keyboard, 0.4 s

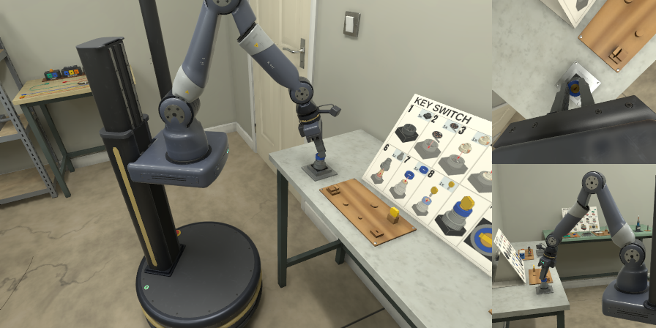R 220 536 870, 34 94 -8, -20 -1 -98, 21. Base. Camera 1417, -3 55 84, 100 6 0

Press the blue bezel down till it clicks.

> d2 r22
